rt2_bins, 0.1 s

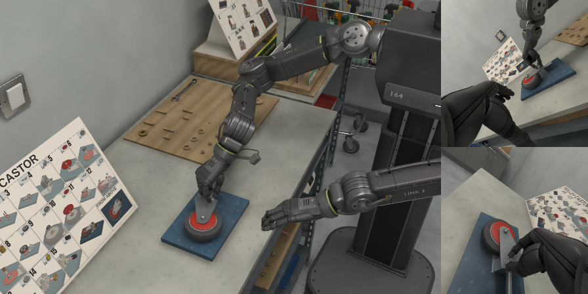R 553 -396 72, 0 0 -100, 92 -39 0, 1, tips 11 29 105, 17 48 106, 6 38 58, -9 34 52, -18 34 46. L 588 -168 117, 12 -27 -96, -41 87 -29, 81, tips 13 10 103, 18 -89 104, 3 -90 105, -11 -90 102, -24 -88 86. Base. Camera 1316 101 938, -68 -42 -61, -52 85 0

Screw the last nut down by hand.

0 128 128 128 128 128 128 255 128 129 127 128 128 128 128 128 128 128 128 128 128 128 128 128 128 128 128 128 128 0 128 128 128 128 128 128 128 128 128 128 128 128 128 128 128 128 128 128
